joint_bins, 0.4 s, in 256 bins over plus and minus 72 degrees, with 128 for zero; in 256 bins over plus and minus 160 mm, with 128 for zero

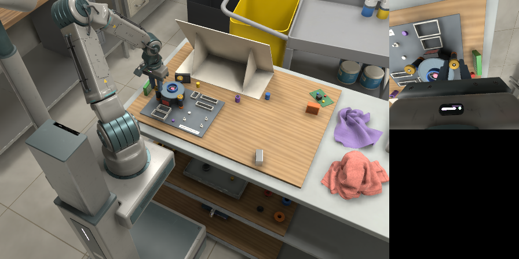R joints -63 38 -55 126 49 41 156, 438 120 93, 0 0 -100, 6 100 0, 25. Torso joints 524. Base. Camera -473 -606 1180, 55 33 -77, 48 -88 -3

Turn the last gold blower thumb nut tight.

128 128 128 128 128 128 128 82 128 128 128 128
